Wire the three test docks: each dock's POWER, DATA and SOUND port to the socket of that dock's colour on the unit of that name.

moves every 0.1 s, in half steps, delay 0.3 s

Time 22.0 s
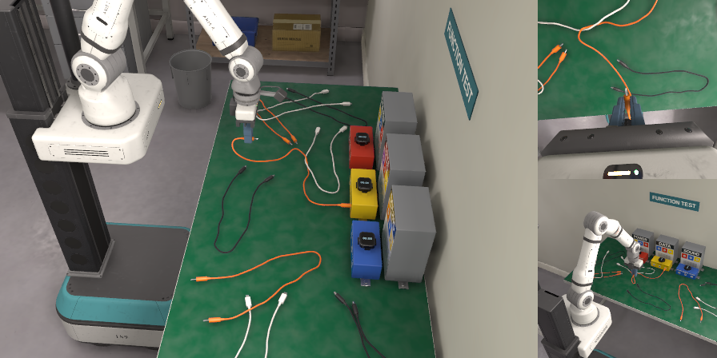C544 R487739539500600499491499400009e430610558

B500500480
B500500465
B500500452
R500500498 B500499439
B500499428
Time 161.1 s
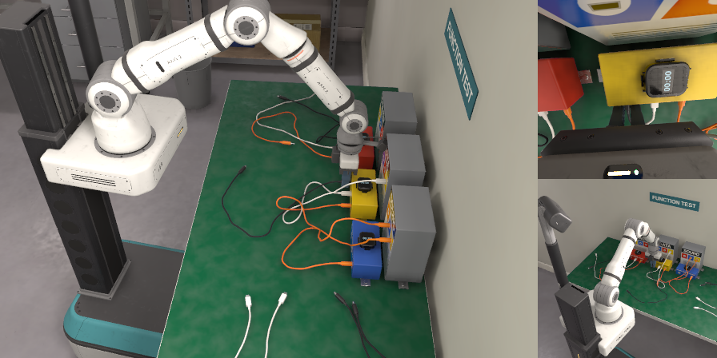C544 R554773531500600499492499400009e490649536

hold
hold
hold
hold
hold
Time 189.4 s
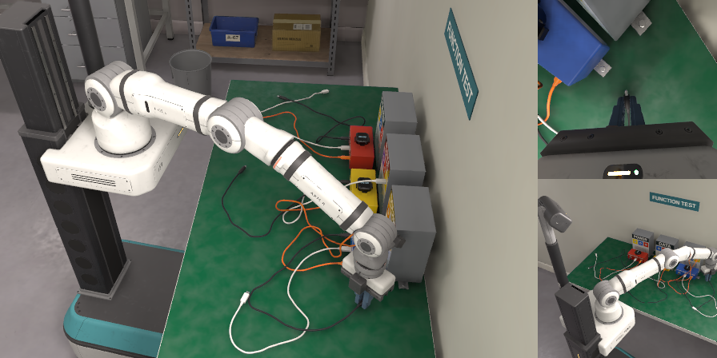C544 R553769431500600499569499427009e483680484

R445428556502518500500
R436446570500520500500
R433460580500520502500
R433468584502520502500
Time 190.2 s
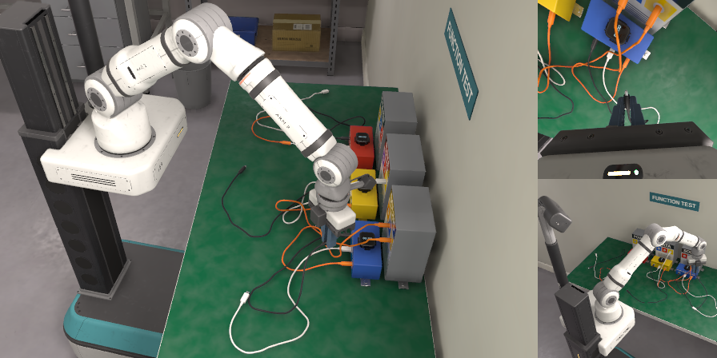C544 R530742459501600499546499411009e466634500

R495492611502516500500
R505496612502514500500
R513498609500512500500
R515498609500512500500
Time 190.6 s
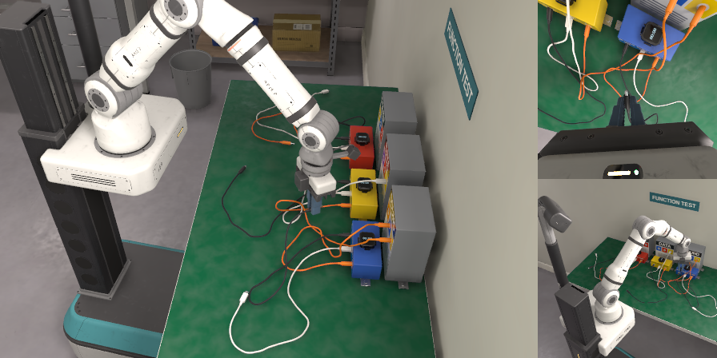C544 R527740480501600499535499406009e462623513

R517500609502512500500
R517500609502514500500
R517500609502514500500
R515500611500512500500
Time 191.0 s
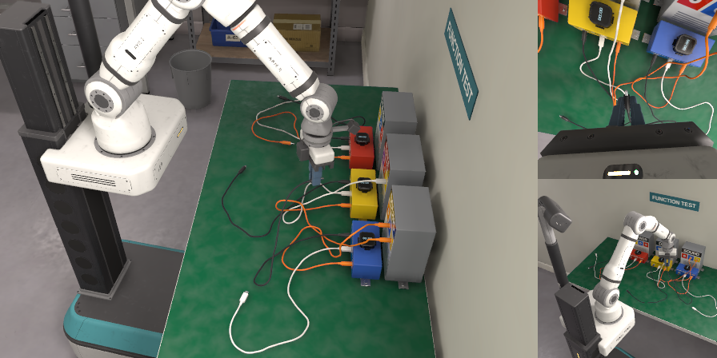C544 R530740503501600499526498404009e462620524

R517500611500512500500
R519498609502512500500
R523500607502514500500
R529502604502514500500
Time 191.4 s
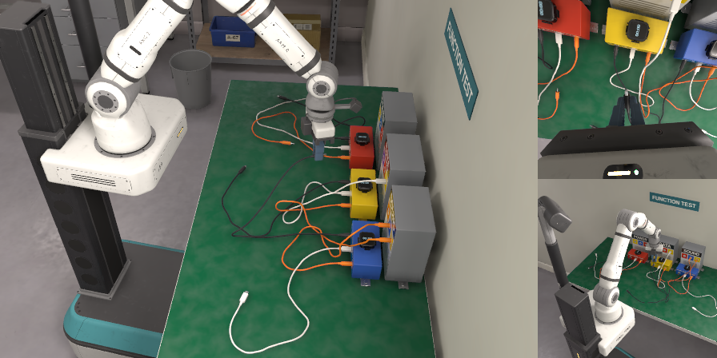C544 R533740527501600498517498401009e464620536

R542504602502514500500
R556506593500514500500
R573508578500514500500
R586510563502514500500
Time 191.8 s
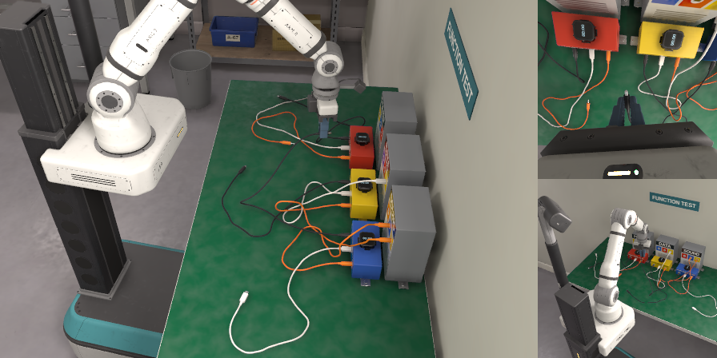C544 R540740550501600499506499400009e468623546

R591514546502514500500
R588518534500510498500
R578522523500508498500
R565524514500506498500
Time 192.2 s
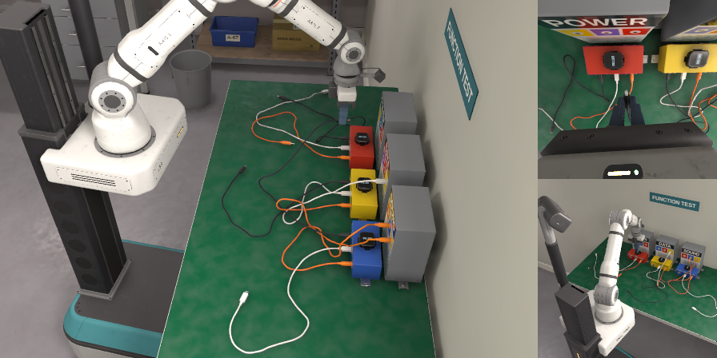C544 R558742564500600499495499400009e480635553

R546524505
R530520502
R514510499
hold
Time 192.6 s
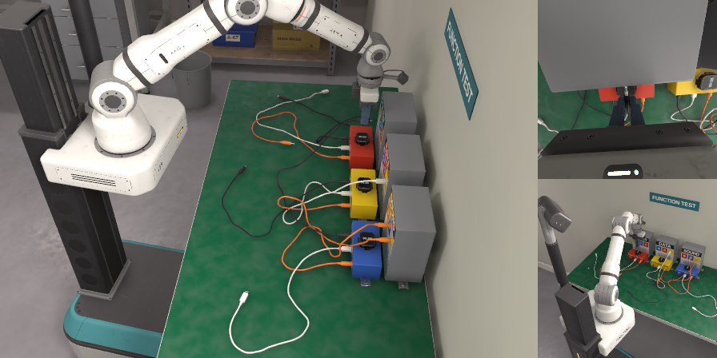C544 R572747568501600499491499400009e489649556

hold
hold
R506500500
R510498499502500500500
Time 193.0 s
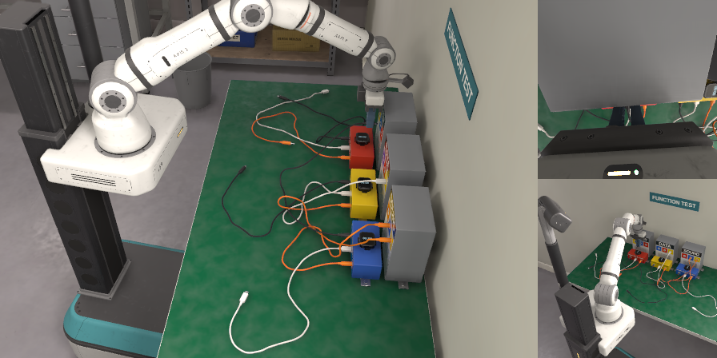C544 R574749568501600499491499400009e490651556

R510498497
R508500497
R510500499
R510500501500502498500
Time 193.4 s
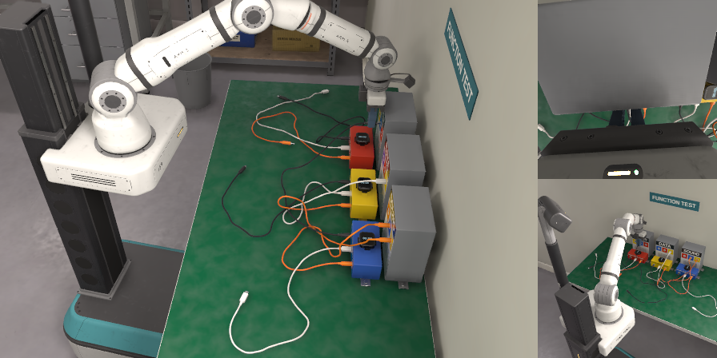C544 R576749567501600500491500400009e491653555

R512500499
R512498499500500496500
R512498499
hold
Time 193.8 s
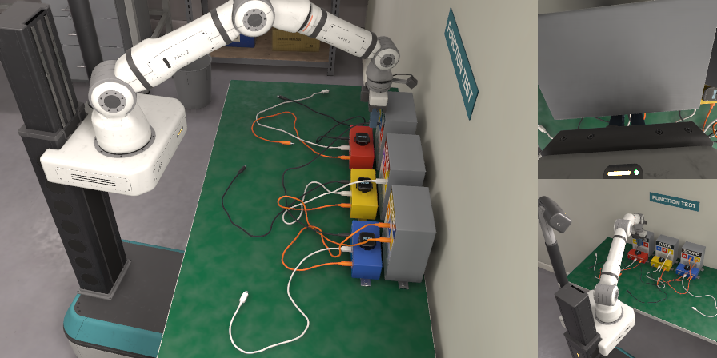C544 R577749567501600499490500400009e492654555

hold
R518500499
R524500496
R530500496500500494500
R536500496499500490500
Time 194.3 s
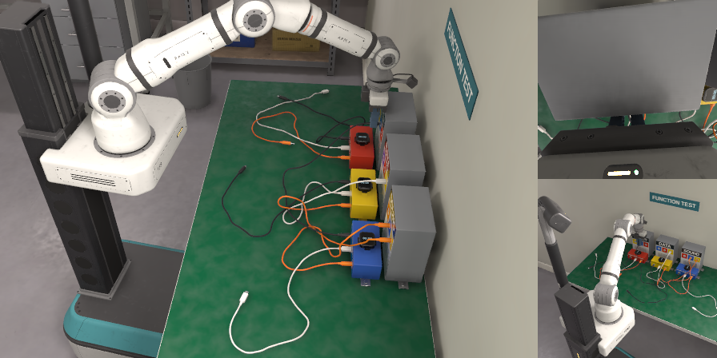C544 R577749567501600499491499400009e492655556

hold
R532500496499500490500
R528500496499500490500
R526500496
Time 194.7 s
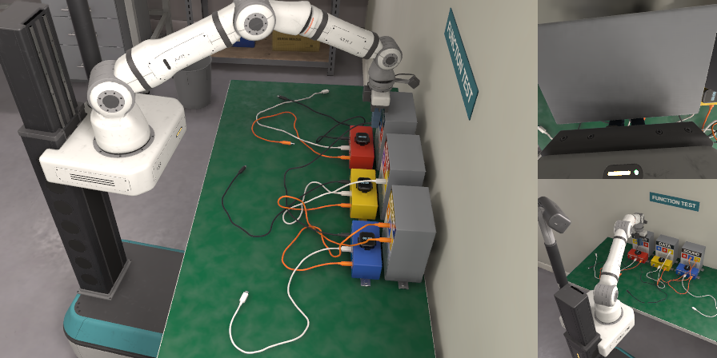C544 R578749567501600499491499400009e493657556

R516500499500500494500
R504500500500500496500
R500500500
R496500500500500498500
hold
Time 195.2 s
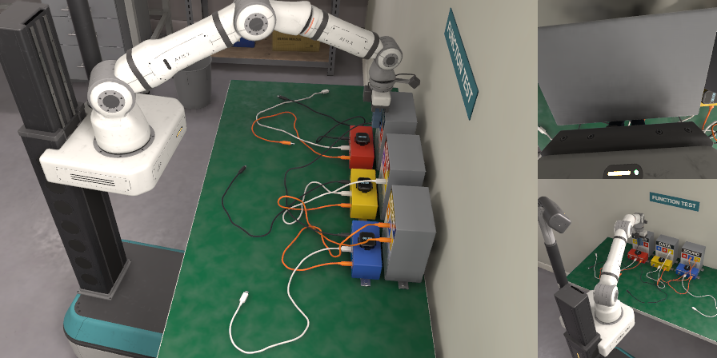C544 R578749567501600499491499400009e493656556

hold
R496498500500500502516
hold
hold
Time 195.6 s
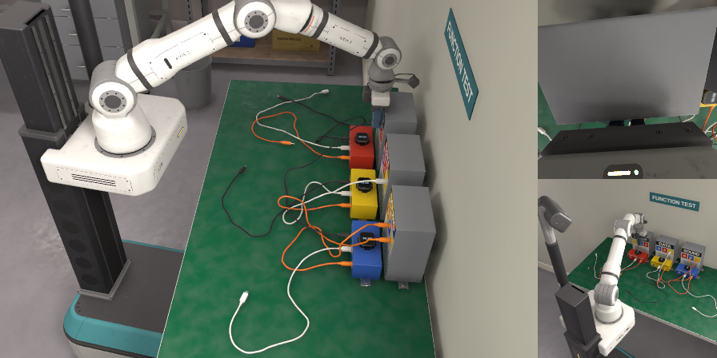C544 R578749567502600499491499400009e492655556

hold
hold
hold
hold
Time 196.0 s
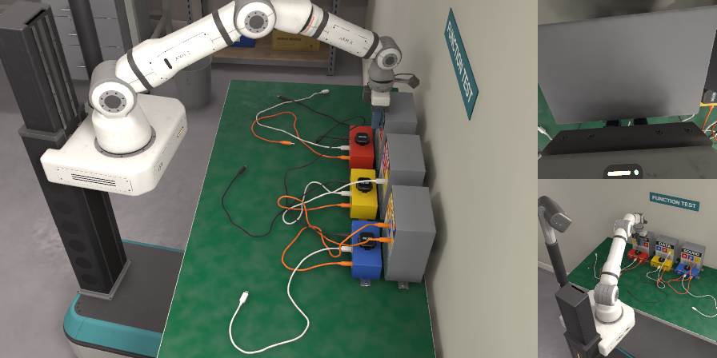C544 R578748567501600499491499400024e492655556

R500500500
hold
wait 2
R494486500
R484472503
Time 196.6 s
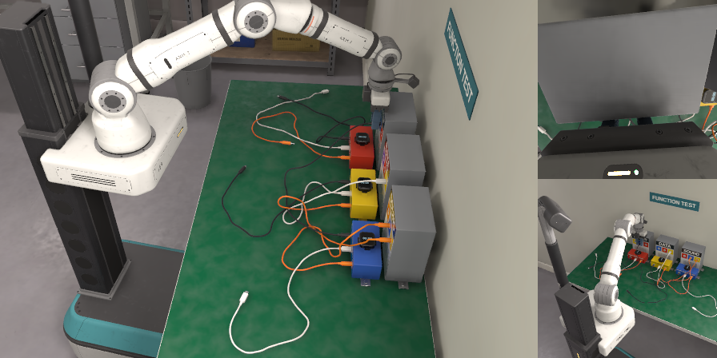C544 R578749567501600499491499400025e492655556

R461464518
R440472536
R431508546
R435548546
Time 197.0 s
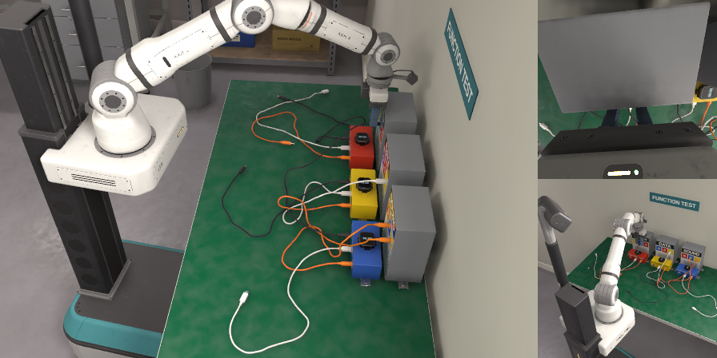C544 R574744569501600499491499400025e489649556

R446572537
R458572529
R471556520
R485536511
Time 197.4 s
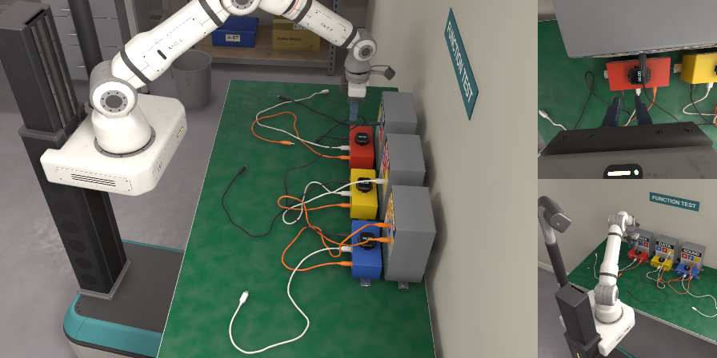C544 R559754579501600499491499400025e484643561

R494518504
hold
hold
hold
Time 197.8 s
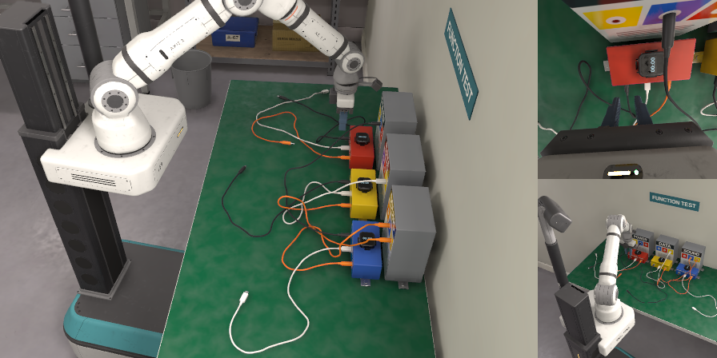C544 R556761581501600499491499400025e485645563

hold
R504514500500500502500
R508528499
R512544497
R514548497
